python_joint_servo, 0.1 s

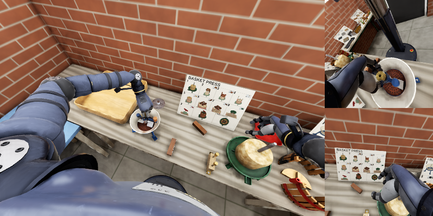R joints 1 79 -20 134 35 -49 94, 450 -269 1099, 18 47 -87, 93 -37 0, 27, tips 15 18 125, 15 76 125, 6 44 74, -10 40 66, -21 39 60. L joints 64 45 -87 78 111 -81 -111, 455 237 955, 0 1 -100, 72 69 0, 22, tips 13 -29 124, 24 -67 125, 5 -65 124, -10 -42 57, -22 -42 51. Torso joints 868. Base. Head 17 55. Camera 120 21 1568, 55 17 -82, 29 -96 0
right.servo_j([0.011, 1.376, -0.346, 2.345, 0.612, -0.862, 1.633])
right.gripper.move(0.027)
right.move_thumb(0.015, 0.018, 0.125)
right.move_index(0.015, 0.076, 0.125)
right.move_middle(0.006, 0.044, 0.074)
right.move_ring(-0.010, 0.040, 0.066)
right.move_little(-0.021, 0.039, 0.060)
left.servo_j([1.110, 0.792, -1.525, 1.357, 1.940, -1.420, -1.931])
left.gripper.move(0.022)
left.move_thumb(0.013, -0.029, 0.124)
left.move_index(0.024, -0.067, 0.125)
left.move_middle(0.005, -0.065, 0.124)
left.move_ring(-0.010, -0.042, 0.057)
left.move_little(-0.022, -0.042, 0.051)
torso.move(0.868)
base.move(0.000, 0.000, 0.000)
head.move(0.297, 0.959)

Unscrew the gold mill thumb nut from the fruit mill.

right.servo_j([0.007, 1.377, -0.345, 2.346, 0.608, -0.860, 1.636])
right.move_middle(0.006, 0.043, 0.075)
right.move_little(-0.021, 0.039, 0.059)
left.servo_j([1.052, 0.942, -1.496, 1.514, 1.964, -1.120, -1.571])
left.gripper.move(0.007)
left.move_thumb(0.020, -0.067, 0.106)
left.move_index(0.021, -0.046, 0.117)
left.move_middle(0.005, -0.049, 0.117)
left.move_ring(-0.011, -0.042, 0.057)
